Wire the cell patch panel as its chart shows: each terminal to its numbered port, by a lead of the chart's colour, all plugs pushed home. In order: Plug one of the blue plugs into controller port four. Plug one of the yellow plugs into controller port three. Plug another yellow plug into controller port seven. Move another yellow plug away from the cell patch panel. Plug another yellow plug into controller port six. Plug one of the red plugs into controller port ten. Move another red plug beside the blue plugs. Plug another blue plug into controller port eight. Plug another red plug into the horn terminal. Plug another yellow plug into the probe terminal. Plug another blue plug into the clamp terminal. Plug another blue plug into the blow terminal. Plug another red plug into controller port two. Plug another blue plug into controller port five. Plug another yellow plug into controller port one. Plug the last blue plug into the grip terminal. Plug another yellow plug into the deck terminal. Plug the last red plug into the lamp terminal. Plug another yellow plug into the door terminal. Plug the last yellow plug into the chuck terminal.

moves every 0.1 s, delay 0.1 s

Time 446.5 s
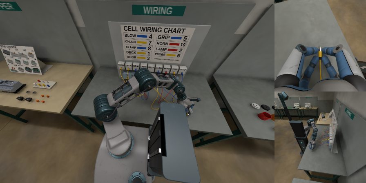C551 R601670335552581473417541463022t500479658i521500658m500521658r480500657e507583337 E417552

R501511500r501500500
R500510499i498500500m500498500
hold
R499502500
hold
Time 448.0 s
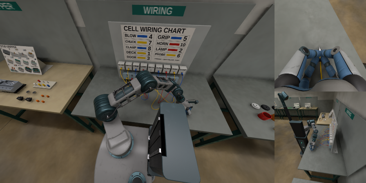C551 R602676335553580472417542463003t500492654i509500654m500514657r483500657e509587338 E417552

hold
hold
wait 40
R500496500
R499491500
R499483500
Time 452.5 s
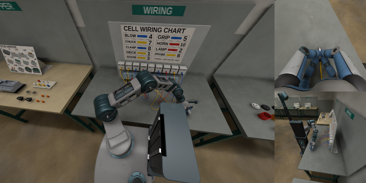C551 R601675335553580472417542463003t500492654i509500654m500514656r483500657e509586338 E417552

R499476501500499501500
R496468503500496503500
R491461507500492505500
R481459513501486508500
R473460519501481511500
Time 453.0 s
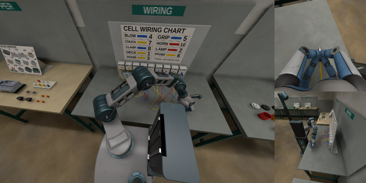C551 R599660337551582477419539457003t500492654i509500654m500514656r483500657e504578336 E417552

R468464522501478512500
R466469525501476511500
R464474526501475510500m500469478
R462476528502474509500
R462478530502473508500
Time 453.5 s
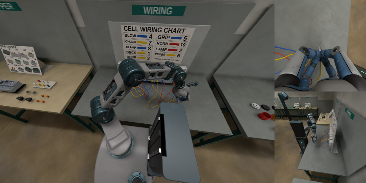C551 R581643350541591497437526427003t500492654i509500654m500514656r485500656e491564329 E417552

R461480530502473506500
R461483532503472504500
R461485532504472503500
R461486533504473502500
R461487534505473500500
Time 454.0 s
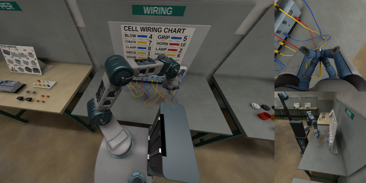C551 R561634367530593519477526406003t500492654i509500654m500514656r485500656e479557324 E417552

R461489535506473499500e484499490
R462491535507473498500e486499491
R463493536508473496500
R465495539509474495500
R466498540510476494500
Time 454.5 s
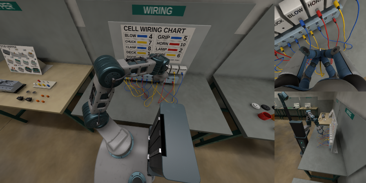C551 R541628386521589541524536410003t500492654i509500654m500514656r485500656e471555320 E417552

R469500541511478493500
R475504540510481494500
R482506536508485495500
R490508528506490496500
R496507521504494497500
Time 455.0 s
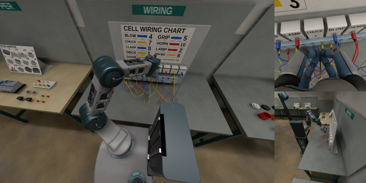C551 R528629405513579559555544429003t500492654i509500654m500514656r485500656e469556322 E417552

R499504511
hold
hold
hold
hold
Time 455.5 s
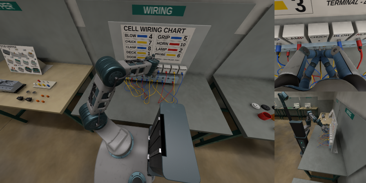C551 R528631410513578562558544432003t500492654i509500654m500514656r485500656e471558324 E417552

R501501506500498500500
R502501511500497500500
R503501512
R502500509
R501500506
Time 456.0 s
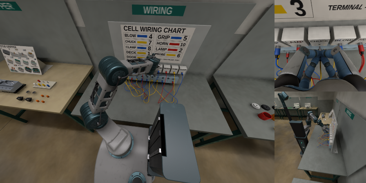C551 R529631413511578562560544434003t500492654i509500654m500514656r485500656e473559326 E417552

R500499505
R500498505
R500496505
R501496507
R501496508
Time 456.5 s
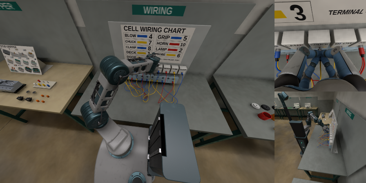C551 R529631416511578562560544433003t500492654i509500654m500514656r485500656e474560328 E417552

R501497509
R500498509
R500499509
hold
hold
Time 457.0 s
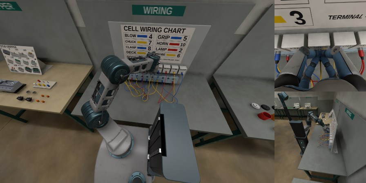C551 R529630418511578561560544433003t500492654i509500654m500514656r485500656e475560330 E417552

hold
R500500502501500500500
R500501500500500500500m500469478r531500478
R500501499t500510494i482500488m500477485r524500485
Rt500497500i498500498m500493495r508500495
Rt500489503i510500503m500505501r496500501
Rt500489503i511500503m500507501r494500501
